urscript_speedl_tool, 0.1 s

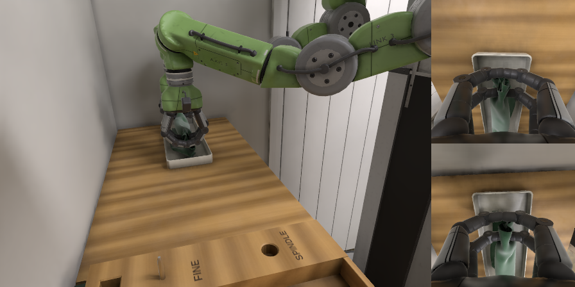R -130 273 838, -3 99 11, 98 1 21, 0, tips 19 -5 131, 18 4 131, -18 13 128, -18 -4 130. L -86 271 626, -1 100 0, -98 -1 -21, 0, tips 18 5 131, 18 -4 132, -18 -12 129, -18 5 129. Base. Camera 314, -2 40 92, 100 5 0

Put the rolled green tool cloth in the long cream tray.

speedl(in_tool([0.000, 0.037, 0.050, 0.00, 0.00, 0.00]), a=5) # right
rq_move(255) # right
set_thumb([0.000, 0.000, 0.000]) # right
set_index([0.000, 0.000, 0.000]) # right
set_middle([0.000, 0.000, 0.000]) # right
set_ring([0.000, 0.000, 0.000]) # right
speedl(in_tool([-0.004, -0.032, 0.051, 0.00, 0.00, 0.00]), a=5) # left
rq_move(255) # left
set_thumb([0.000, 0.000, 0.000]) # left
set_index([0.000, 0.000, 0.000]) # left
set_middle([0.000, 0.000, 0.000]) # left
set_ring([0.000, 0.000, 0.000]) # left
set_base([0.000, 0.000, 0.00])
